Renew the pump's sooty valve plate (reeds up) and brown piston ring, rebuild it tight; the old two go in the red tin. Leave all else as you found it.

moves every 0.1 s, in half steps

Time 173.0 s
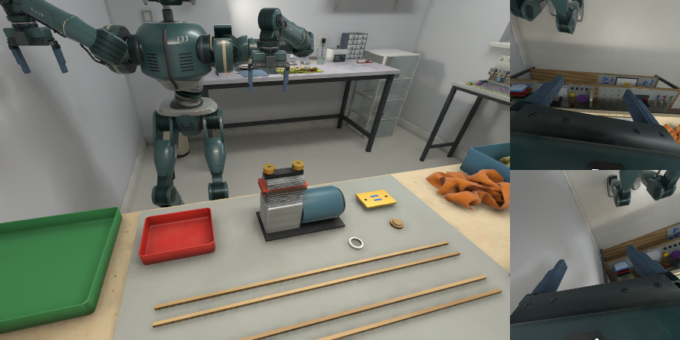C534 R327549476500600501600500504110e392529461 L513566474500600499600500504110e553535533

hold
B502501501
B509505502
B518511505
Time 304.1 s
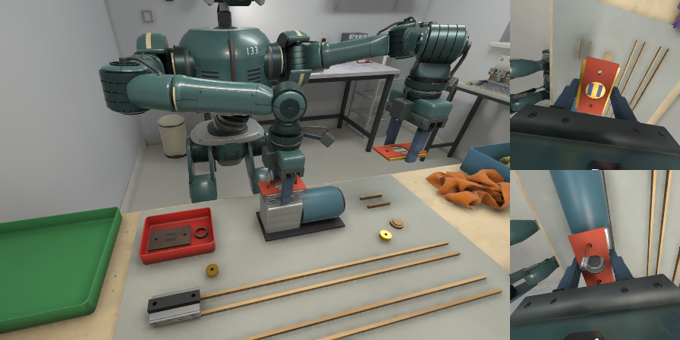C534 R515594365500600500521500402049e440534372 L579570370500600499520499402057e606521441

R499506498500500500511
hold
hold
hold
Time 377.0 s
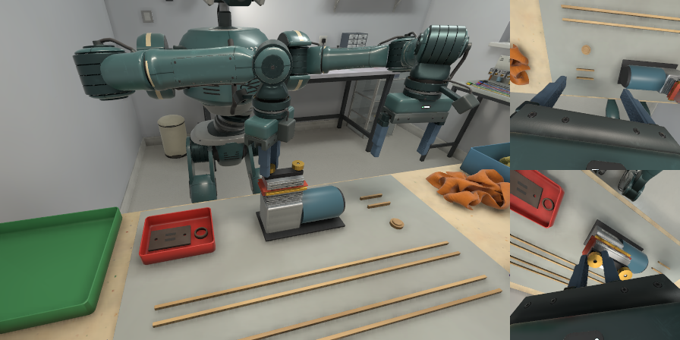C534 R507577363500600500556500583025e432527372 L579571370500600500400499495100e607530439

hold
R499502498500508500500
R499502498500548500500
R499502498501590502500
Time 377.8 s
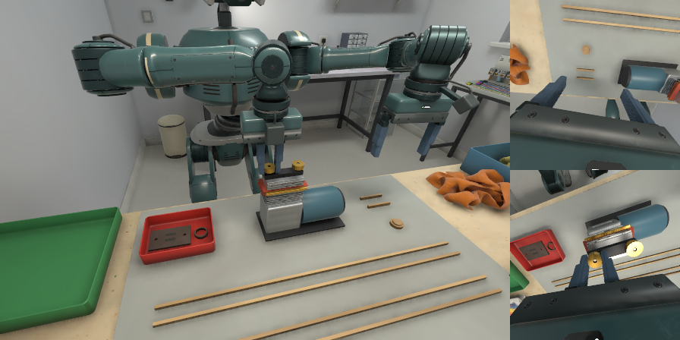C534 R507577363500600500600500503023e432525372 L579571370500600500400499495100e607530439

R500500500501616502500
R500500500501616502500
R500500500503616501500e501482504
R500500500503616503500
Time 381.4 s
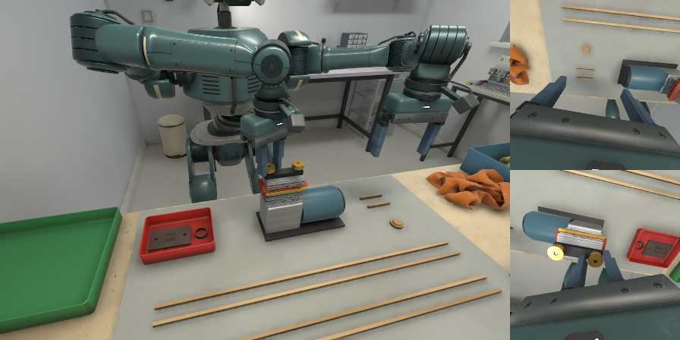C534 R507577363500600500426500433031e432516375 L579571370500600500400499495100e607530439

R499500498499394498500
R498502501500392500500
R498500501498394501500
R500500500497394499500
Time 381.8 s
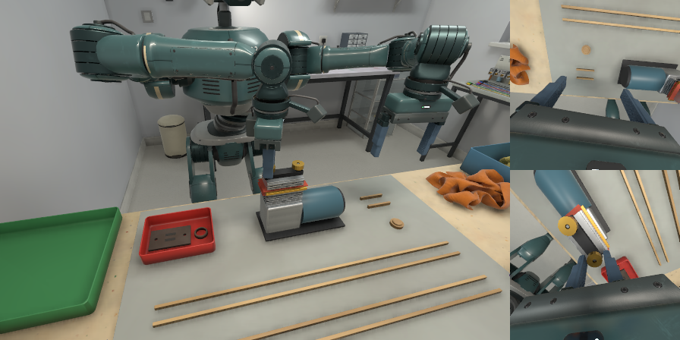C534 R507577363500600500494500400031e432520374 L579571370500600500400500495100e607530439

R500500500499394498500e499508498
R500502500499392498500
R500500500499392498500
R500500500499394498500
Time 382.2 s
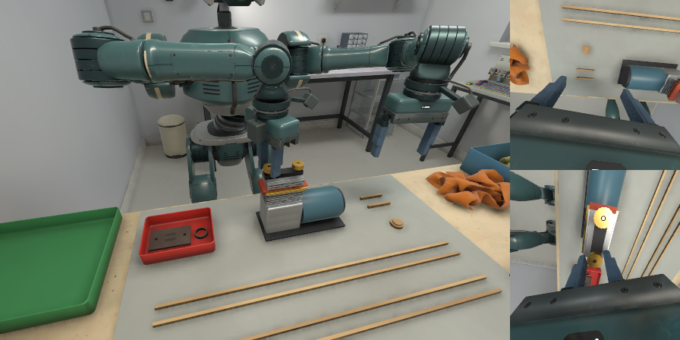C534 R507577363500600500558500419031e432523373 L579571370500600500400500495100e607530439

R499500498499394498500
R500500500497394499500
R500500500497394499500
R500500500499392498500e504504499
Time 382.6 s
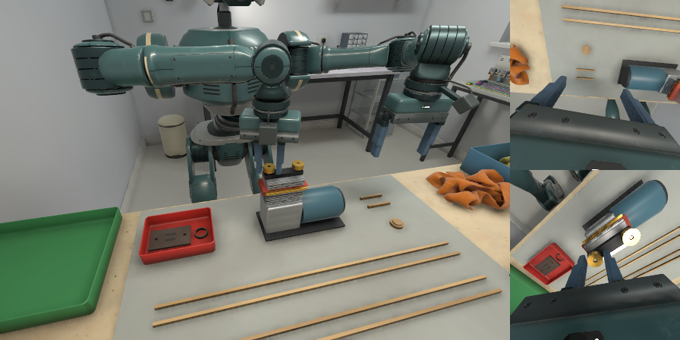C534 R507577363500600500598500482031e432526372 L579571370500600500400500495100e607530439

R500502500500392500500
R500500500497394499500
R500500500499394498500
R498500501499400498500
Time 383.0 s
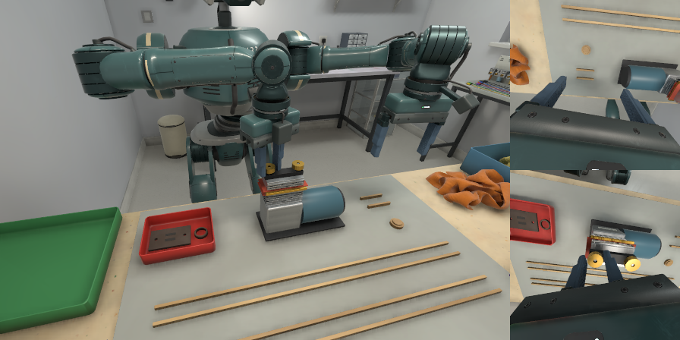C534 R507577363500600500577500564031e432527372 L579571370500600500400500495100e607530439

R500500500500436500500
R500500500500476500500
R500500500500496500500
R500500500500500500483
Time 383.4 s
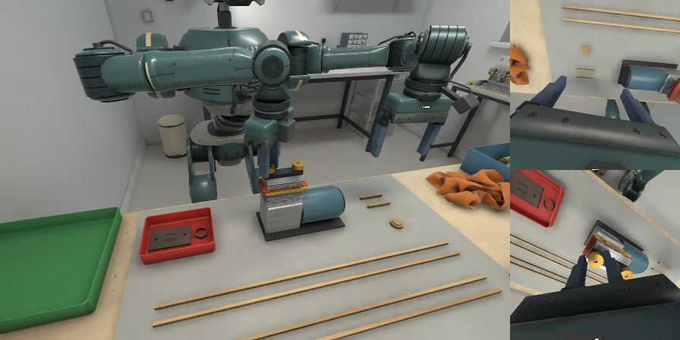C534 R507577363500600500555500583031e432528372 L579571370500600500400500495100e607530439

R500502500
hold
hold
R499502498500508500500
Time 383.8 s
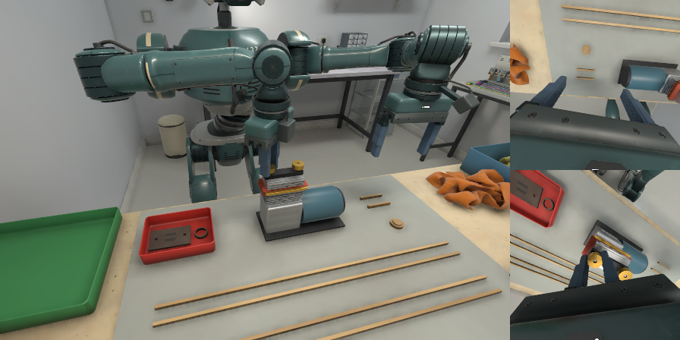C534 R507577363500600500555500583024e432528372 L579571370500600500400499495100e607530439

R499502498500546500500
R499502498501590502500
R499502498501612502500
R499502498501616502500
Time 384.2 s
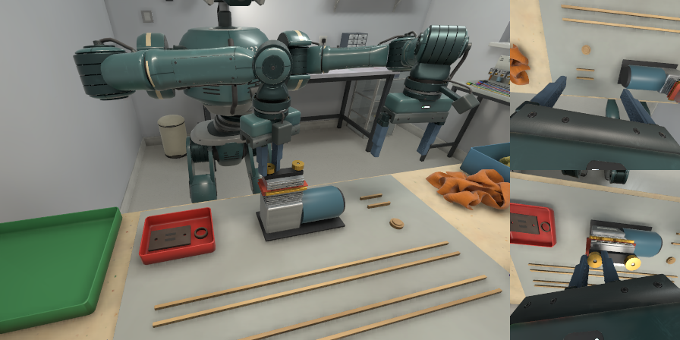C534 R507577363500600500590500544023e432527372 L579571370500600500400499495100e607530439

R499502498501614502500e499486503
R499502498501614502500
R499500498501616502500
R499500498503616501500
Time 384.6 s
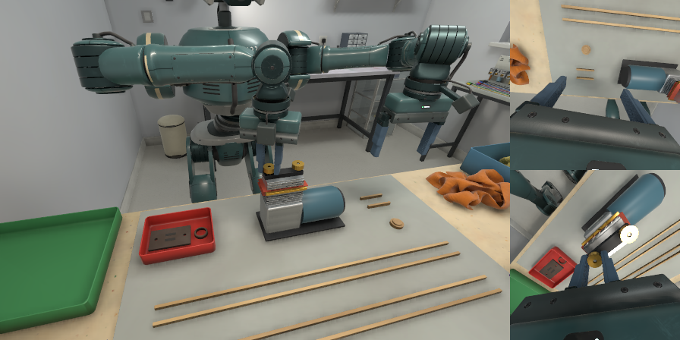C534 R507577363500600500596500473023e432525373 L579571370500600500400500495100e607530439

R499500498503616501500
R500500500503616503500
R500500500503614503500e502480506
R500500500503614503500
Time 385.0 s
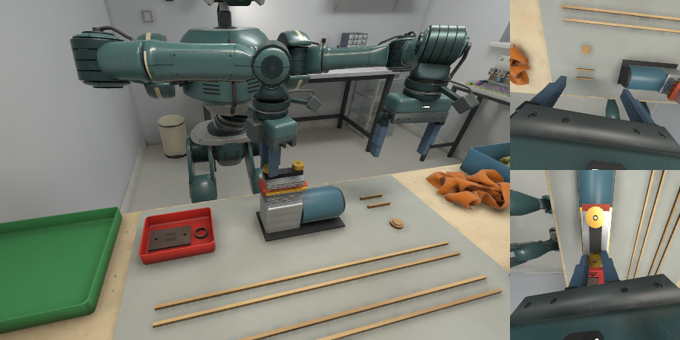C534 R507577363500600500535500406023e432522373 L579571370500600500400500495100e607530439

R500500500503616501500
R500500500503616501500
R500500500503614501500
R500500500503614501500
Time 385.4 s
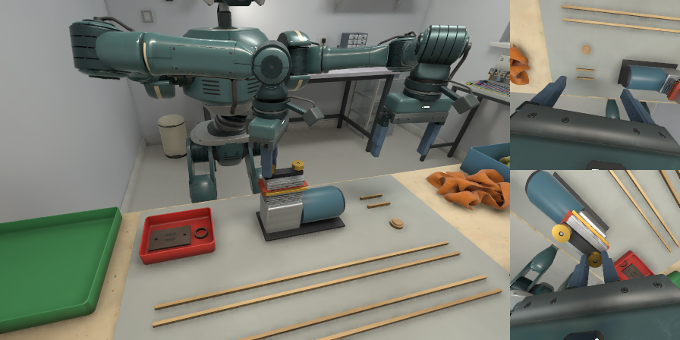C534 R507577363500600499454499411023e432518374 L579571370500600500400500495100e607530439

R500498500503616501500
R500498500504616501500
R502498499504614501500
R502498499503614501500
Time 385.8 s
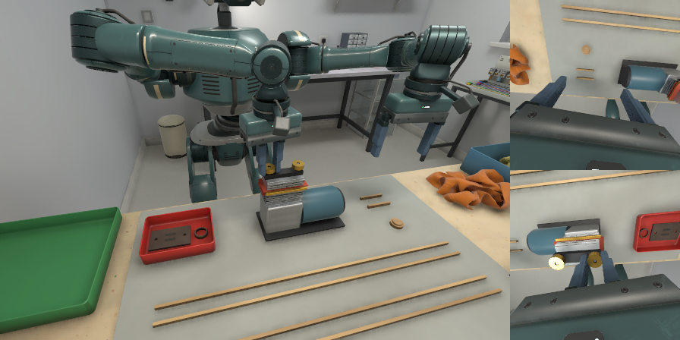C534 R507577363500600500403500475023e432515375 L579571370500600500400500495100e607530439

R502498499503616501500e506474511
R502498499503616501500
R503498501503614501500
R503498501503614501500
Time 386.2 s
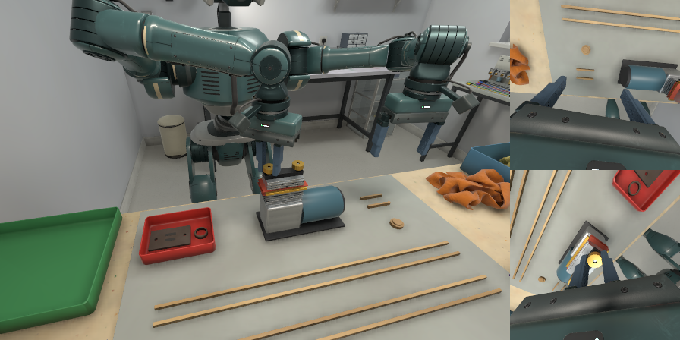C534 R507577363500600500411500546023e433510377 L579571370500600500400500495100e607530439

R503498501503614501500
R503498501503608501500
R503498501503568501500
R503498501503526501500
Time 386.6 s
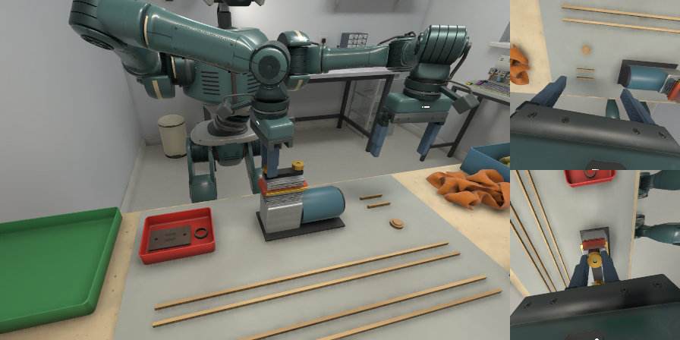C534 R507578363500600499472501596023e434506379 L579570370500600500400500495100e607530439

hold
hold
R503498501500452500510
R503498501500406500508
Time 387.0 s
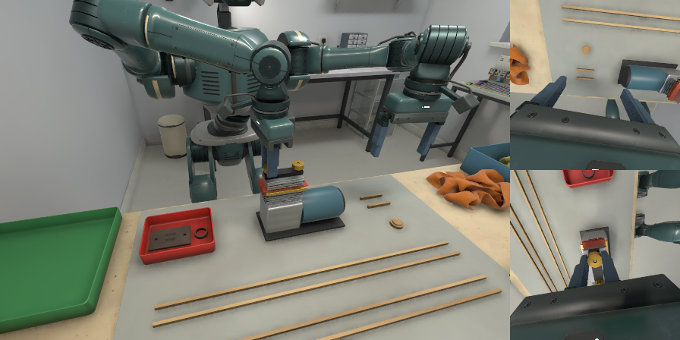C534 R507577363500600499463501593028e434507379 L579571370500600500400500495100e607530439

R500500500500386500500
R497500499499386498500
R498500501497386499500
R500502500497386499500
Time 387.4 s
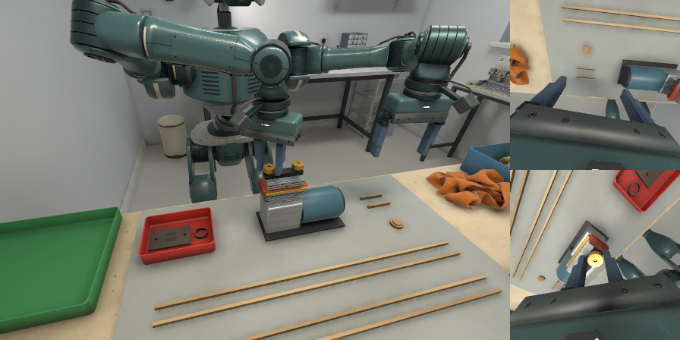C534 R507577363500600500407500536031e433512377 L579571370500600500400500495100e607530439

R500502500497386499500e497516492
R499500498499386498500
R500500500497386499500
R500502500497386499500
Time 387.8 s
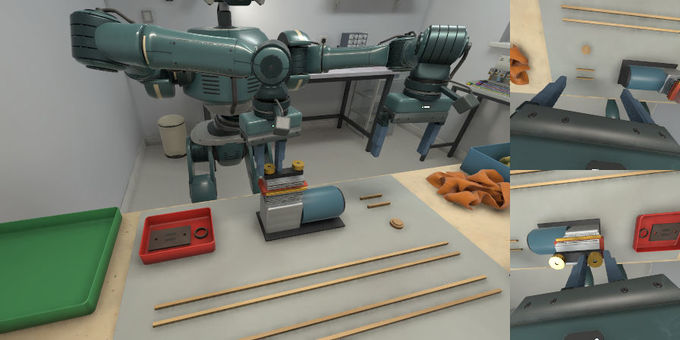C534 R507577363500600500411500455031e432516375 L579571370500600500400500495100e607530439

R500500500497386499500
R498500501500386500500
R500500500500386500500
R500502500499386498500e499508498
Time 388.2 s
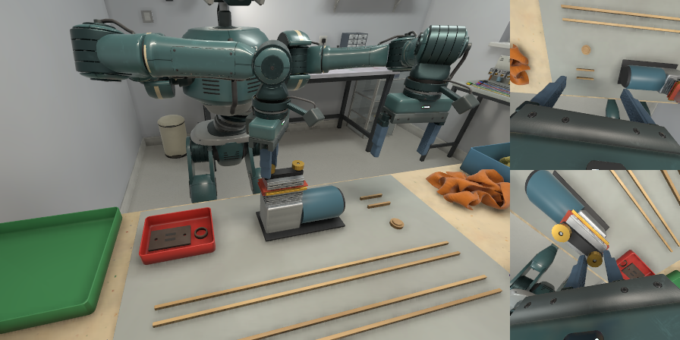C534 R507577363500600500473500404031e432520374 L579571370500600500400500495100e607530439

R500500500499384498500
R498500501497384499500
R500500500497386499500
R500500500499386498500
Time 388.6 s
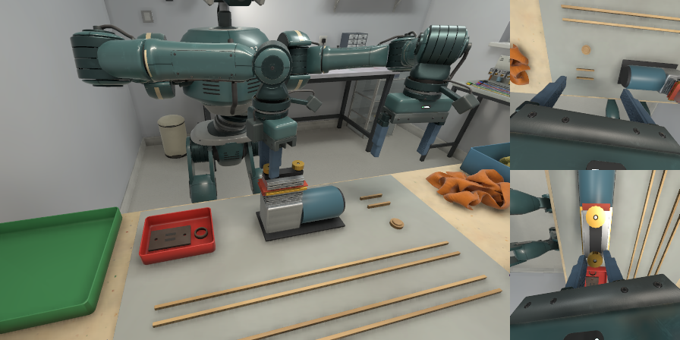C534 R507577363500600500544500410031e432522373 L579571370500600500400500495100e607530439

R500500500499386498500
R499500498499386498500
R500502500499386498500
R500500500499386498500
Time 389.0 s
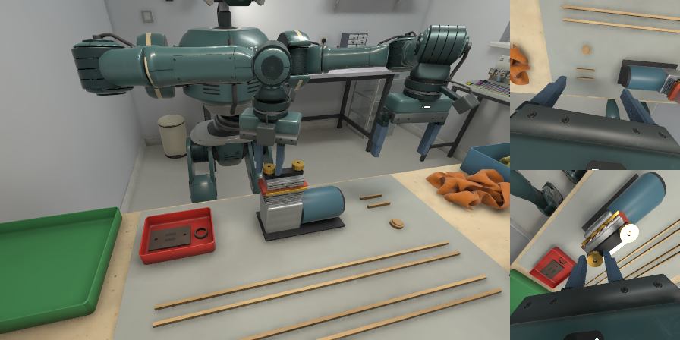C534 R507577363500600500596500472031e432526372 L579571370500600500400500495100e607530439

R500500500497386499500e502502499
R500500500497386499500
R500500500499386498500
R500500500499392498500
